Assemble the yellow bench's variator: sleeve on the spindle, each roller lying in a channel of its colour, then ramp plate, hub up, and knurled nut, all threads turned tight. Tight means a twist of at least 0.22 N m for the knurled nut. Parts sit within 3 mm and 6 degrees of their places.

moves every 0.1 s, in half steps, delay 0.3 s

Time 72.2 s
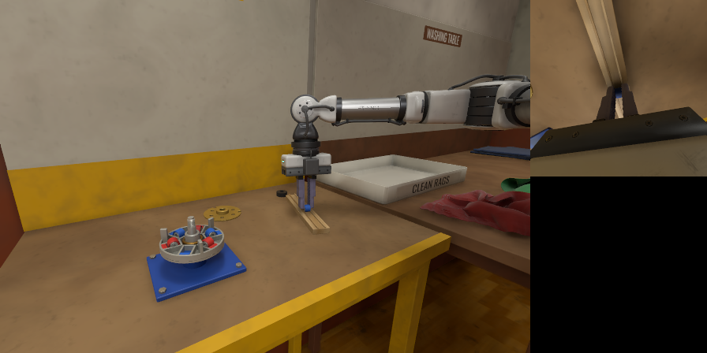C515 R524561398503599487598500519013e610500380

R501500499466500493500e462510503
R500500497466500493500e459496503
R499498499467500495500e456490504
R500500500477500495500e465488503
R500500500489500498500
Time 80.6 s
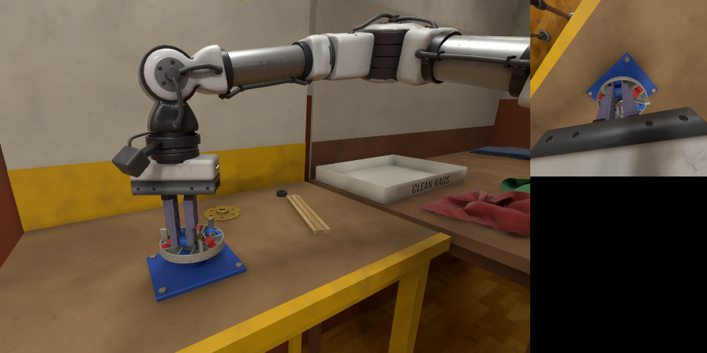C515 R469550336500600500400500499013e552478370

hold
hold
hold
hold
hold
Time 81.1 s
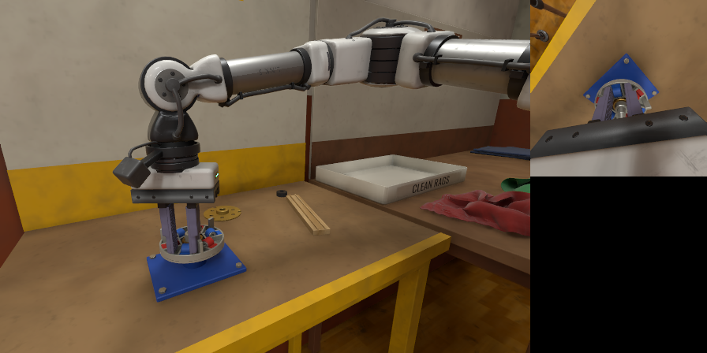C515 R468553336500600500400500499022e552479370

R500488500
R500472500
R500450506500498500500
R501438514500494500500
R503448538500486500500
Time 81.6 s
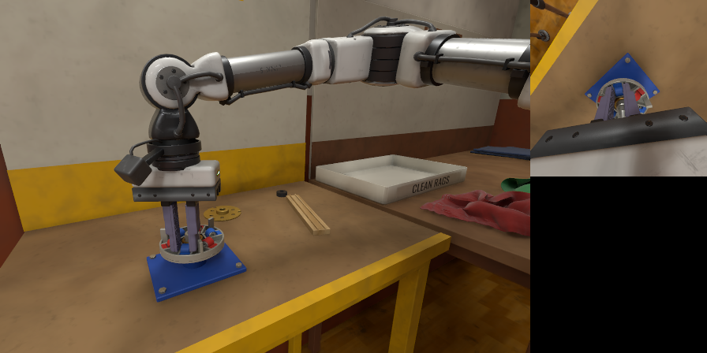C515 R469551336500600500400500499017e552478370

R504470561500476500500
R504488585500468500500
R505498596500462500530
R506506600500460500500
R506512597500458500500
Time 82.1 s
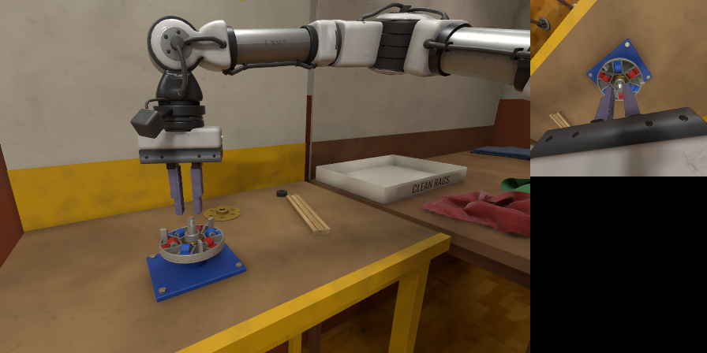C515 R469540345500600500401500486017e556474371

R505520596501460499500
R506526595501460499500
R506530595500460500500
R506532595500458500500
R505534593501458501500
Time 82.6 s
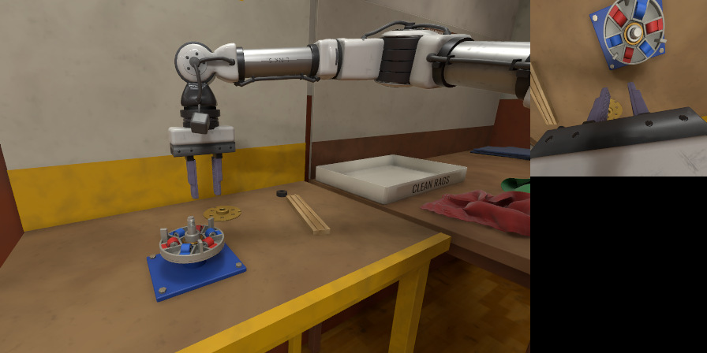C515 R470542367500600500410500456033e561479374

R503536592501460501500
R504534582501464501500
R505532569500470500500
R501528544500480500500
R500524521
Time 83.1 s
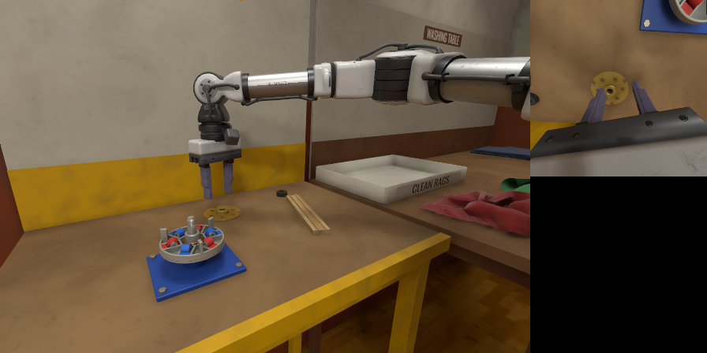C515 R471551394500600500434500425047e561487376

R499516504503496500500
R501508501
hold
hold
hold
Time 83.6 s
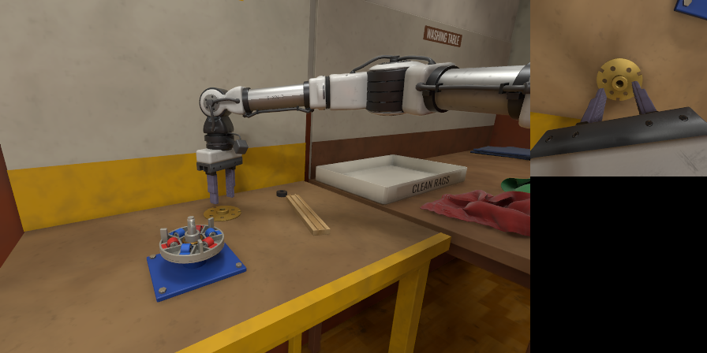C515 R472557401500600500444500417047e559492376

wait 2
R497506500
R496514499
R496526499
R497532497499500501500
R499528499
R500520500500500500481
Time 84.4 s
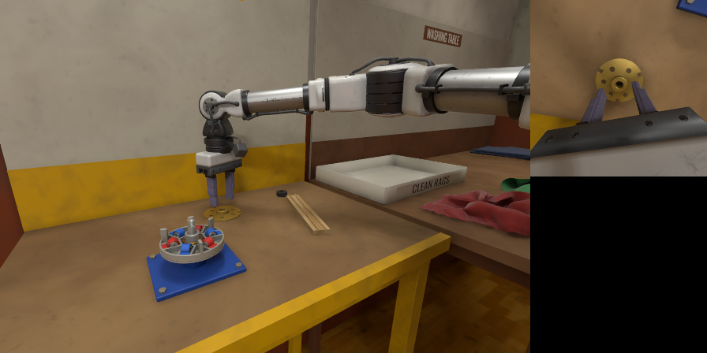C515 R471559401500600500444500417047e558492375

R500510500
R500506500
hold
hold
hold
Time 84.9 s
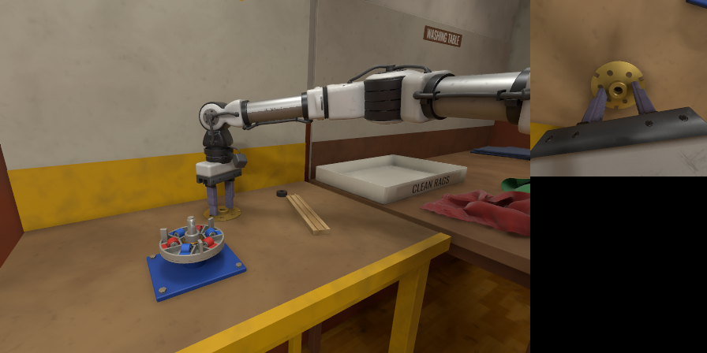C515 R471565401500600500444500417038e558495375

R500502500500500500495
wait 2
R500490500
R500474500
R500448497
R500430492500496500500
R499430475500488500500
R498444455500478500500
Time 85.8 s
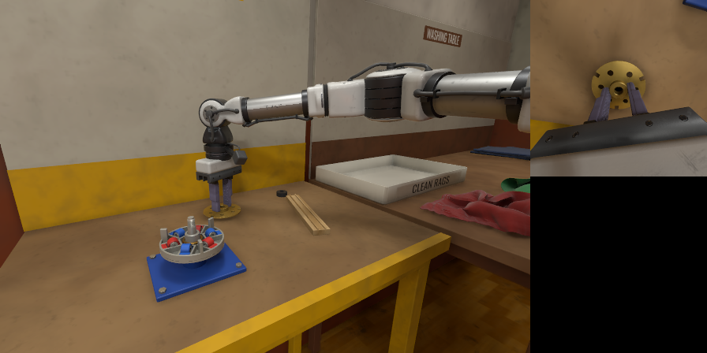C515 R471562401500600500444500417031e558494375

R497454438499468499500
R496456427499462499500
R496460424500460500500
R496466421500462500500
R496472421500462500500
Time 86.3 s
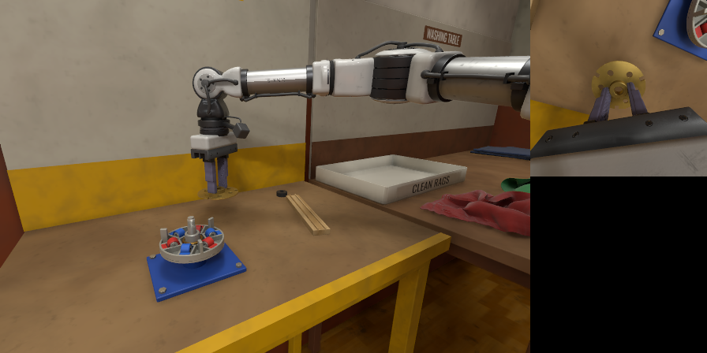C515 R471547391500600500459500409031e560486375

R495480417499462499500
R495486417499460499500
R496492415499460499500
R496496415500462500500
R496498415500462500500
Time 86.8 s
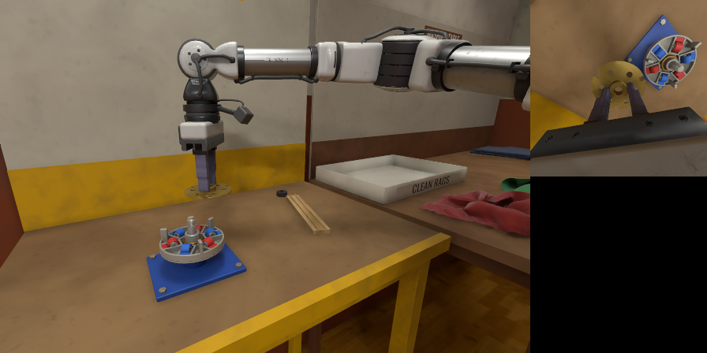C515 R470539371500600500492500400031e561481375

R495500422500466500500
R495502434500470500500
R498506455500480500500e489512498
R500510476499490499500e494514500
R500510492
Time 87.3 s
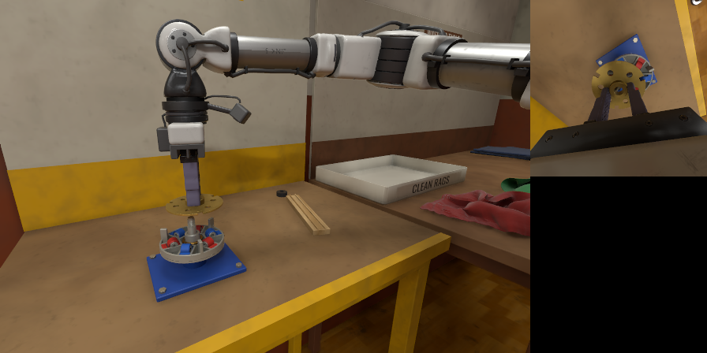C515 R469539352500600500522500403031e558480373

hold
hold
hold
hold
hold
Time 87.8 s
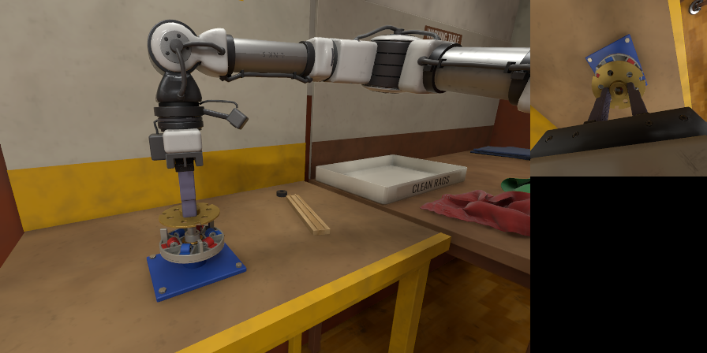C515 R469540345500600500532500405031e555482373

hold
R500506500499498501500
R500512500
R503520500
R503524500501500501500
R500526500
R499524501
R500520500
R500516500
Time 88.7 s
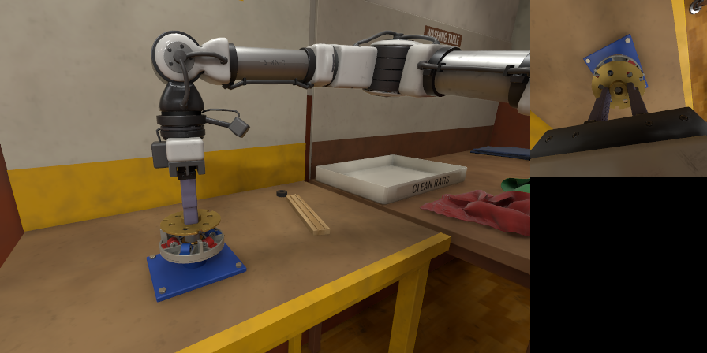C515 R469544345500600500532500405031e556484373

R500508500
hold
hold
R500504500500500500510
R500500500500500500505
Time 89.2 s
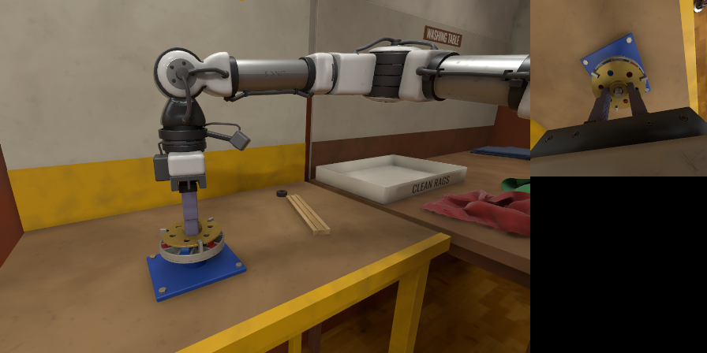C515 R469548345499600500532500405031e556486374

hold
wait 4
R500488500
R501474501
R506460511500496500500
R513456525500492500500
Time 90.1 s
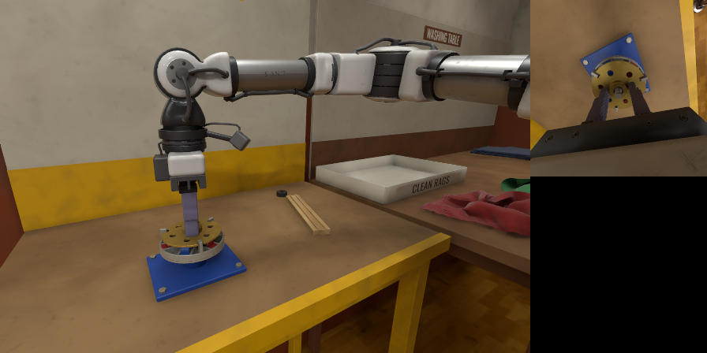C515 R469548345499600500532500405036e556486374

R522468550501482499500
R535486572501474499500
R544498591499468499500
R549504601499466499511
R549508604500464500500
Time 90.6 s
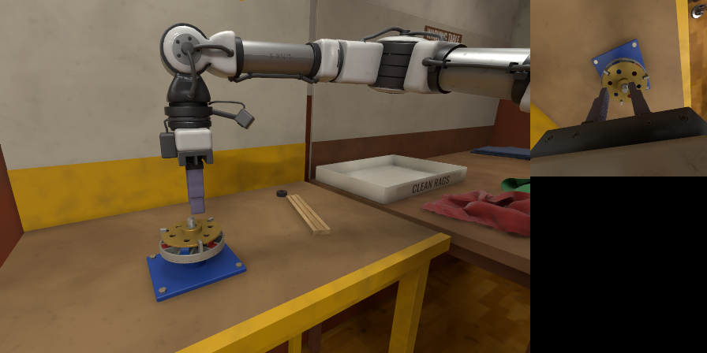C515 R471540350499600500538500408036e559482374

R547512602500464500500
R547516602500464500500
R549520601501462499500
R550522602501462499500
R547522602500464500500
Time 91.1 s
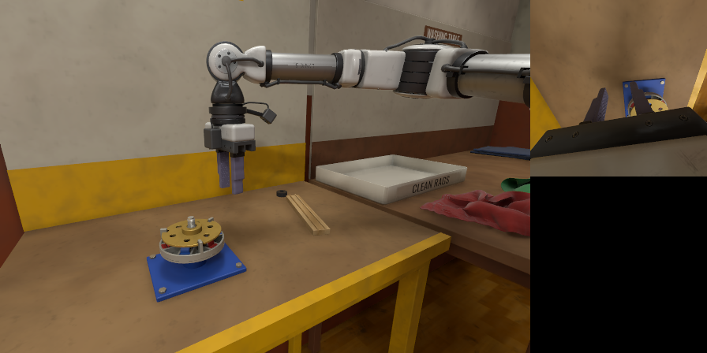C515 R483541375499600500564500423046e574484379

R547524602500464500500
R547524602500462500500
R549522601501462501500
R549522601501464501500
R547524600501464499500
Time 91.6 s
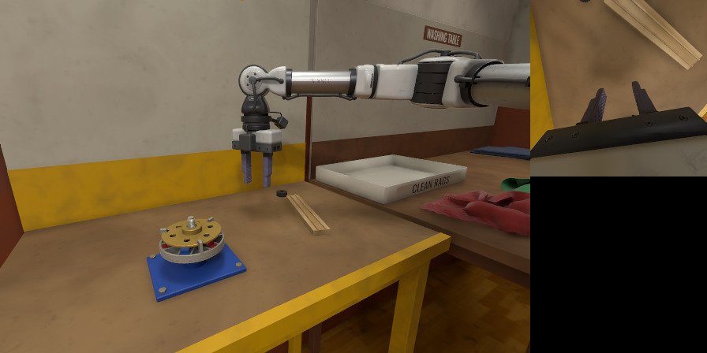C515 R493546399500600499583500444047e584489381

R546522598501464499500
R540520584500468500500
R532520566501476501500
R518522540503486500500
R508520518501492499500
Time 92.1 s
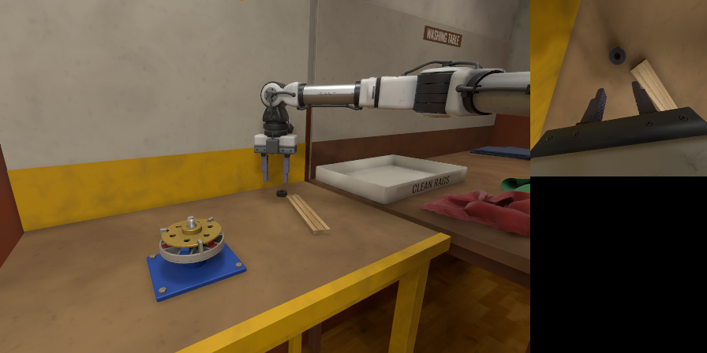C515 R507553427500600499597500477047e585493381

R500514506
R500508503
hold
hold
hold
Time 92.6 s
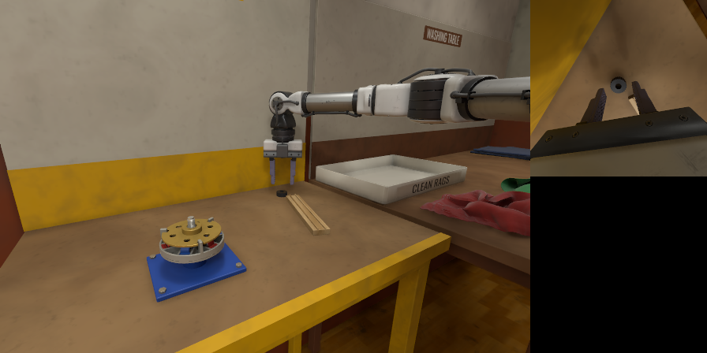C515 R511558437500600499599500489047e583496381

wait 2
R498506496
R498512493
R497524492
R497530492
R497528494
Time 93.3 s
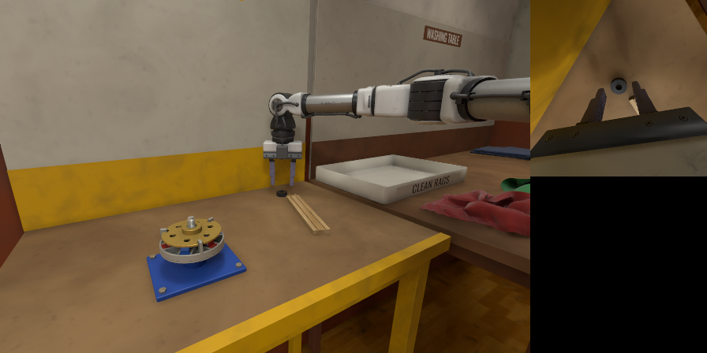C515 R511559437500600500599500489047e583497381

R499518499501500501482
R500510500
hold
R499502499
hold
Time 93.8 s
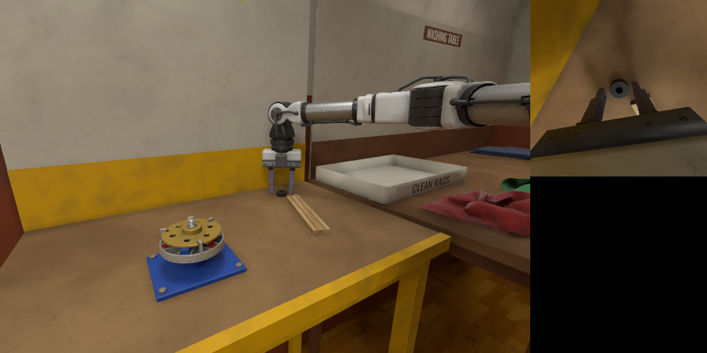C515 R510564436500600500599500489047e584499381

R500500500499500499496
hold
R500502500500500500500
hold
hold
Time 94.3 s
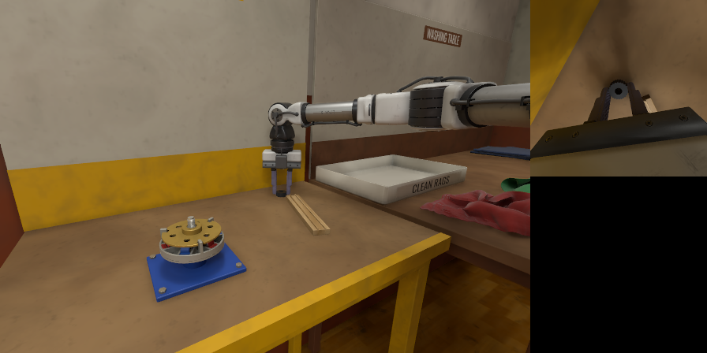C515 R511565436500600500599500489031e584500381

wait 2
R500490500
R498478496
R492464482500494500500
R484460467500488500500
R473462443500478500500
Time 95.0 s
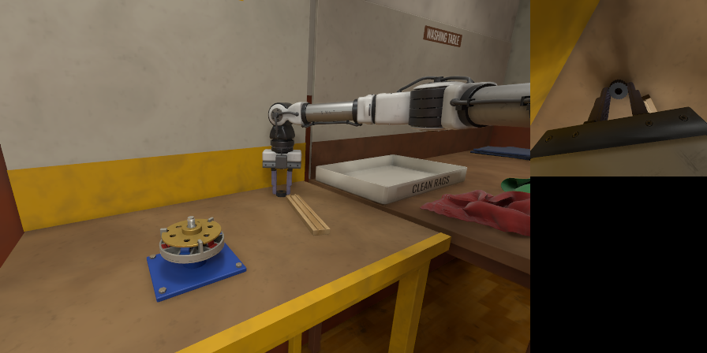C515 R511564435500600500599500489031e584500381

R462468423500472500500
R457470410500468500500
R456470406499466499500
R454472405499464499500
R453472403500464500500
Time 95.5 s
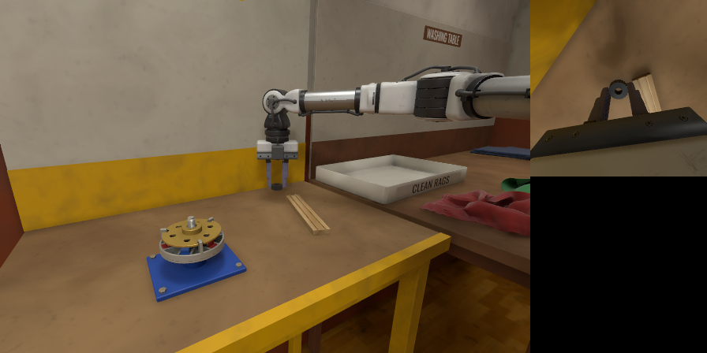C515 R505556424499600500600500503031e586495381

R454470405500464500500
R456470403499466499500
R453472403497466500500
R453472403499464501500
R453472403500464500500e460496493
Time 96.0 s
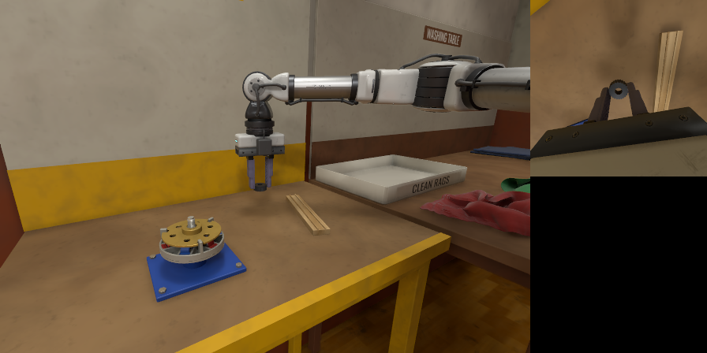C515 R494548400500600501594500534031e584490381

R456476403500464500500e451492491
R453482403500466500500e446494488
R453486403500466500500
R453492400499466499500
R454498405499466499500
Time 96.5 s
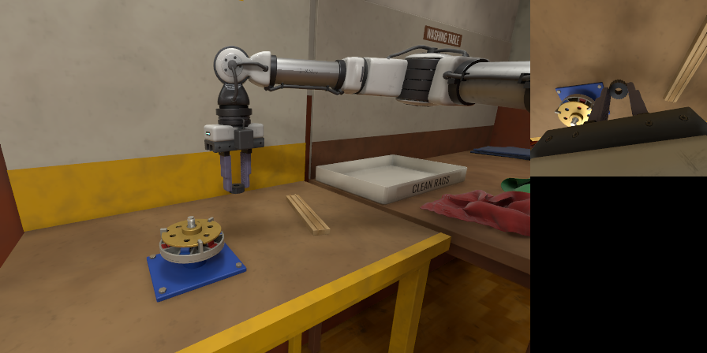C515 R483541375500600500579500561031e574487379

R461500418500470500500
R470502435499476501500
R481506458499486501500
R489512479500494500500
R495510493500498500500
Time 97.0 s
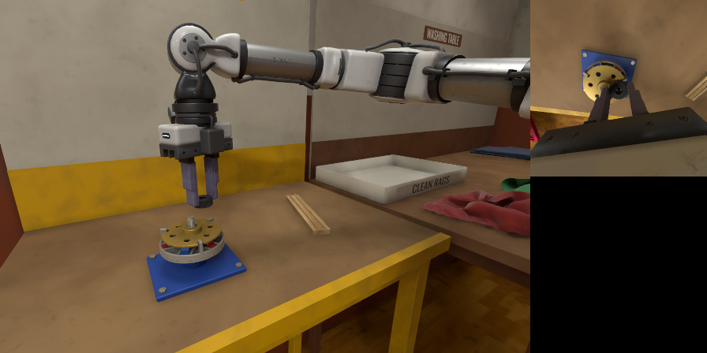C515 R472539353500600500560500580031e559486375

hold
hold
R500500500
hold
hold
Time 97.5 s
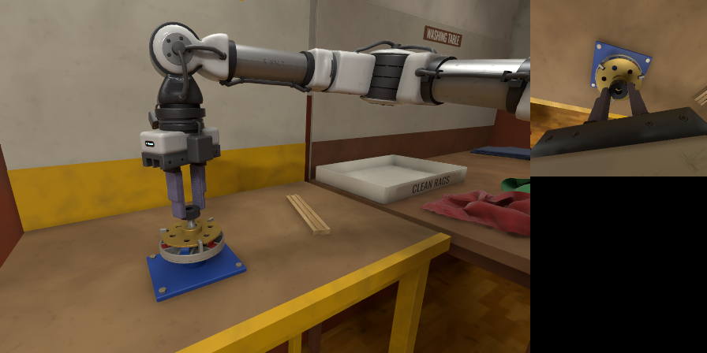C515 R469541345500600500552500585031e555487374

hold
R500504500
R500508500
R500512500
R499514501
R499514501
R499510501501506501500
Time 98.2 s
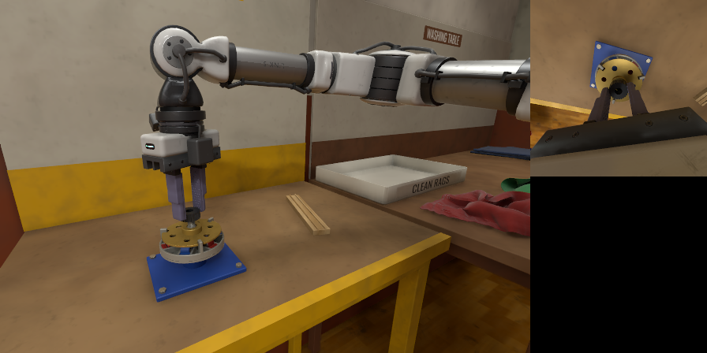C515 R469542345500600500552500585031e555488374

R497506503501542501500
R497506503501584501500
R497506503501608501500
R499506501501612501500
R500506503501612501500
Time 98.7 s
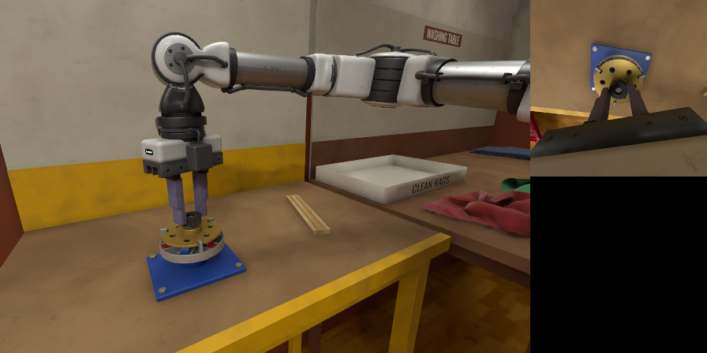C515 R469544345500600500567500574031e555488374

R500506503501612501500
R500506503501614501500
R500506503501614501500
R501506501501614501500
R501506501501612501500
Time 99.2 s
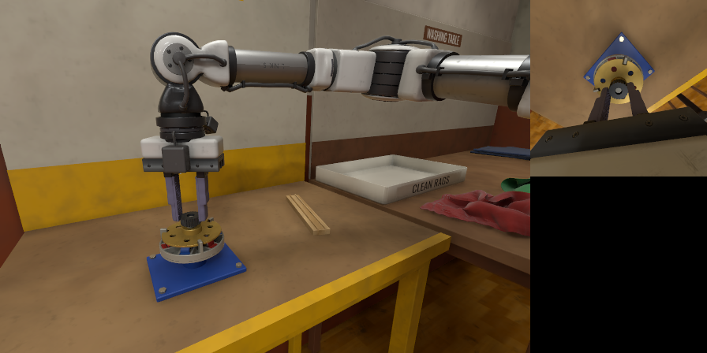C515 R469544345500600500599500487031e555485373

R501506501501612501500
R503506500501614501500e504496501
R503506500501614501500
R503506500501612501500
R504506498500612500500
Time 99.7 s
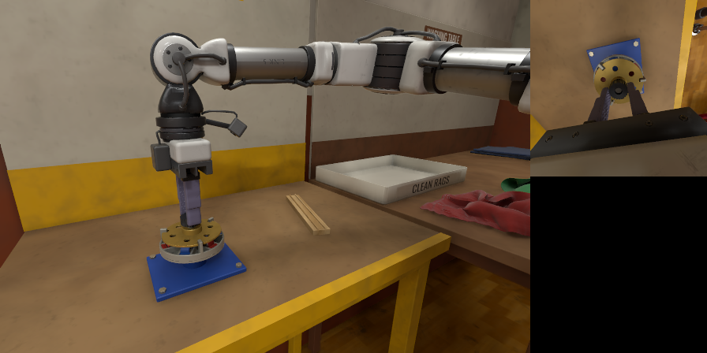C515 R469544345500600500553500415031e556482373

R503504497500612500500
R503504497500614500500
R503504497500614500500
R501504496500612500500
R501504496500612500500
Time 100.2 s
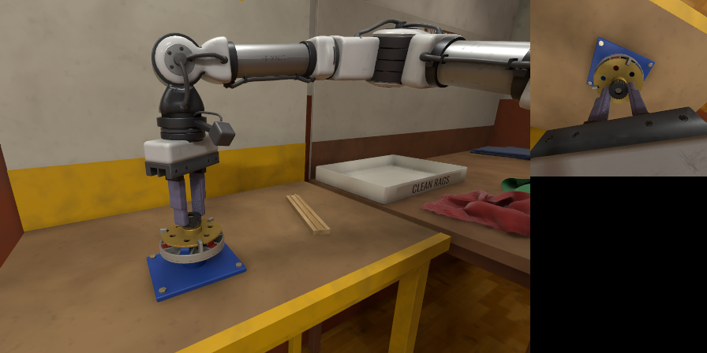C515 R469544345499600500450500413031e556479372

R501504496499612501500
R500504494499612501500
R498504496499612501500
R498504496499612501500
R498504496499612501500
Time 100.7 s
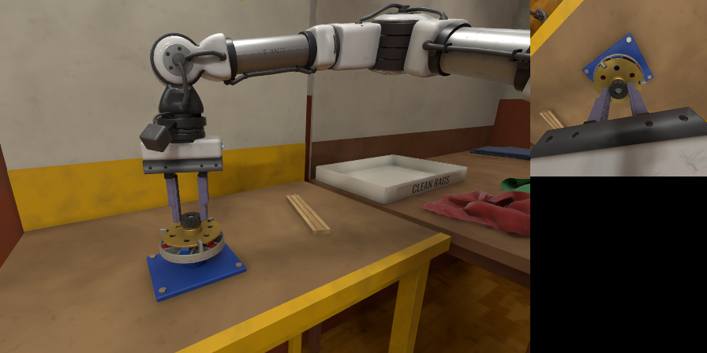C515 R469544345500600501400500493031e556474371

R497504497500606503500
R497504497500570503500
R497504497500530503500
hold
hold
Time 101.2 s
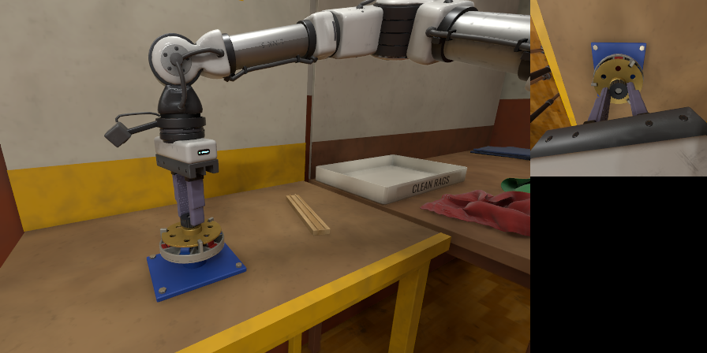C515 R469544345501600500430500572031e555468368

R497502497500500503510
R497500497500500503504
hold
R497500497501494501508
R497500497500460500500
R500500500500422500500
R500500500500398500500
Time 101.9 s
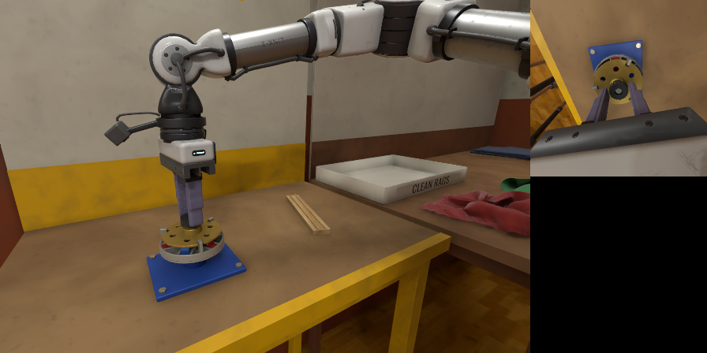C515 R469544345500600500440500580039e555467368

R500500500500388500500
R500500500500384500500
R501502501500382500500
R500500500501382499500
R500500500501382499500
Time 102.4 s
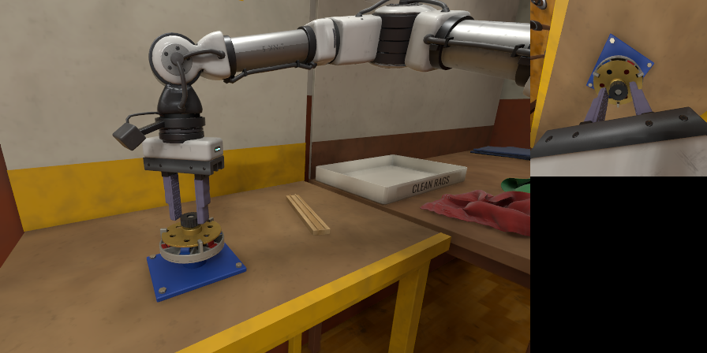C515 R468544345500600500401500517039e555471370

R499500499501382499500
R500502500499382499500
R500500500499382499500
R501500501500384500500
R500500500500384500500
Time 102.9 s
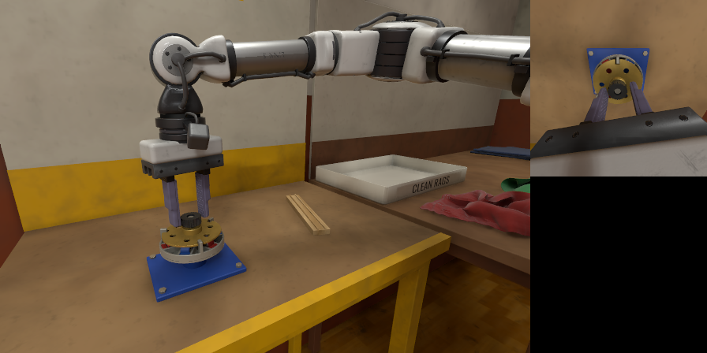C515 R468544345500600500435500424039e555477372

R500500500501382499500
R500500500501382499500
R500500500500382500500
R500502500499382499500
R501500501500382500500
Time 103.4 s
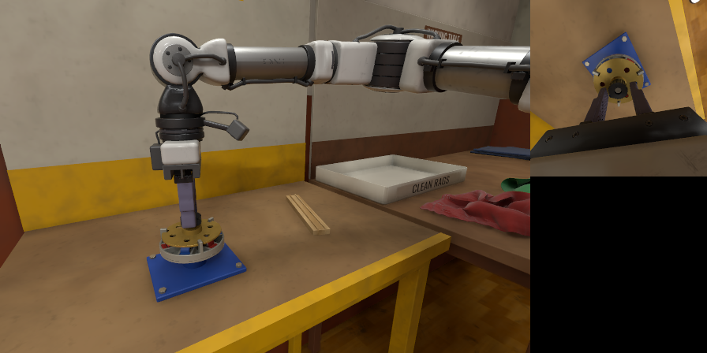C515 R469544345500600500532500405039e555481373

R500500500500382500500
R500500500501382499500
R500500500501382499500
R500500500501384499500
R501500501499384499500
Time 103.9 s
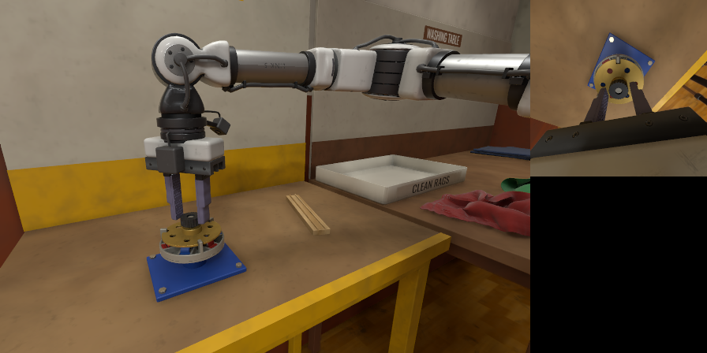C515 R469544345499600500598501479039e556485374

R500500500499382499500
R500500500500382500500
R500500500501382499500
R500500500501382499500
R500500500501390499489
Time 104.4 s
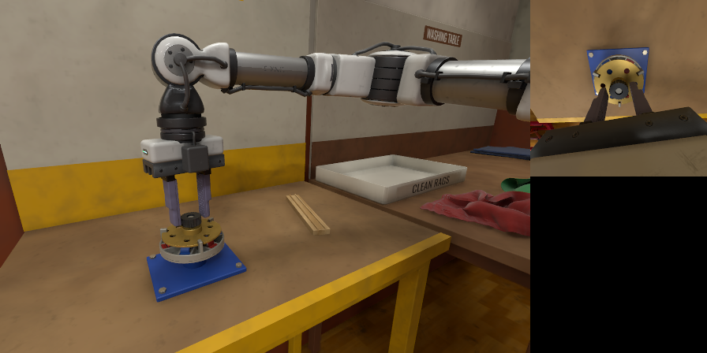C515 R469544345500600500568501573039e556488374

R500500500500424500500
R500500500500464500500
R500500500500490500500
hold
hold
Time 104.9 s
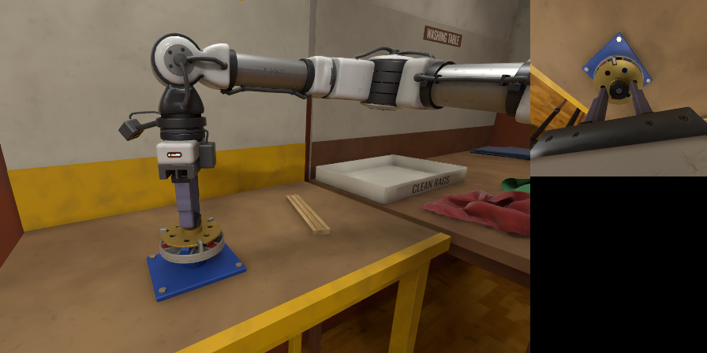C515 R469544345499600500490500599039e555489374

hold
R501502499500500500496
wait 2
R500502500500546500500e500502500
R500502500500590500500
R501502499500616500500
R501502499499618501500
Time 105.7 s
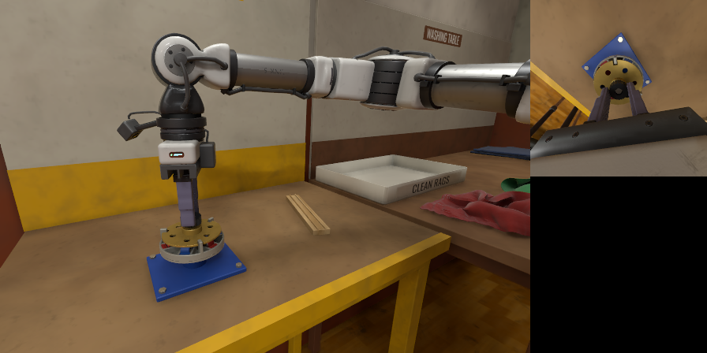C515 R469544345499600500490500599031e555489374

R501502499499618501500
R501502499499616501500
R501502499499616501500e500498500
R500502497499618501500
R500502497500618503500
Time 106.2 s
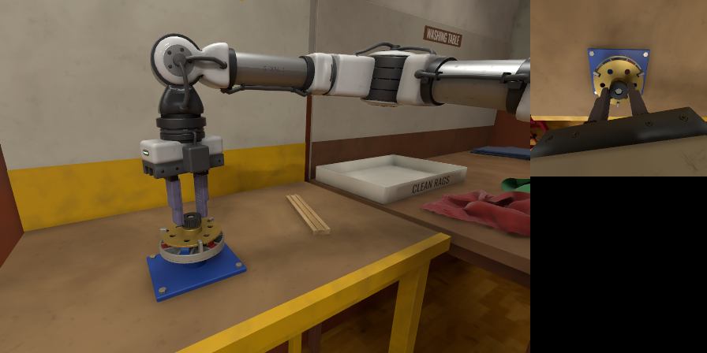C515 R469544345500600500571500570031e555488374

R500502497500618503500
R499502499500616503500
R499502499500616503500
R499502499500618503500
R499502499500618503500
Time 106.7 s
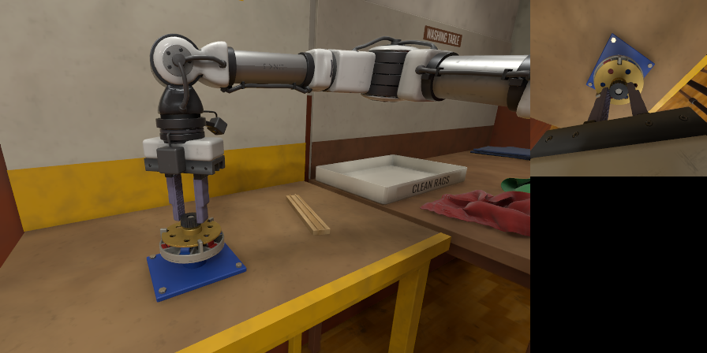C515 R469544345501600500594500465031e555486373

R499502499502618504500
R499502499503616503500
R499502499501616501500
R499502499501616501500
R499502499501618501500e500488497
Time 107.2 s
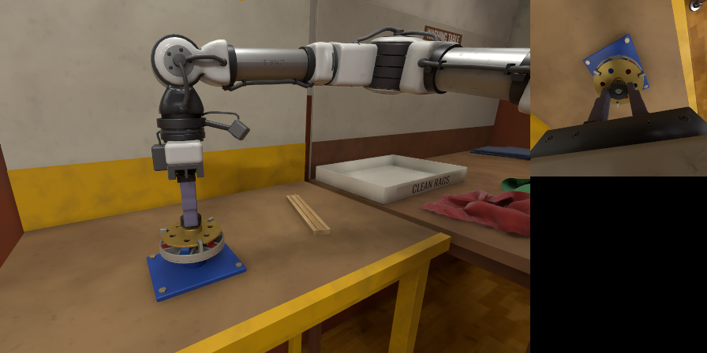C515 R469544345500600500519500402031e556482373

R499502499501618501500
R499502499501618501500
R500502500501616501500
R500502500500616500500
R500502500500616500500
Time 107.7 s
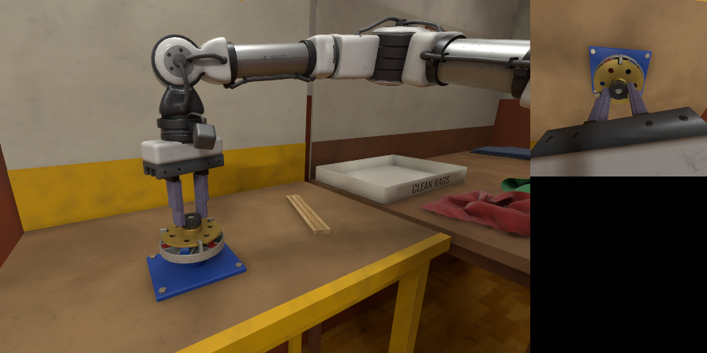C515 R469545345500600500426500433031e556478372

R500502500500618503500
R500502500500618503500
R500502500501618501500
R500502500500610500510
R500500500500572503504
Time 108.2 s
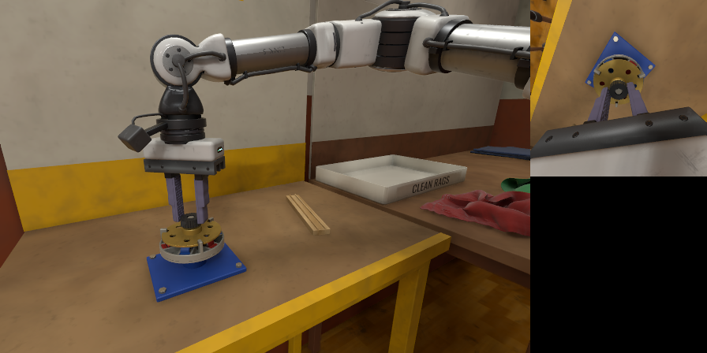C515 R469545345500600500402500519031e555473370

R500500500501522501508
R500500500500466500500
R500500500500422500500
R500500500500396500500
R500500500500386500500
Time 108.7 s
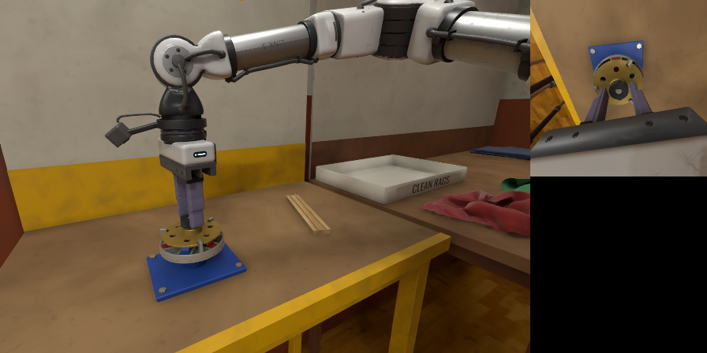C515 R469545345500600500437500577041e555468369

R500500500501382499500
R499500501501382499500
R500500500500380500500
R500500500500380500500
R500500500500380500500
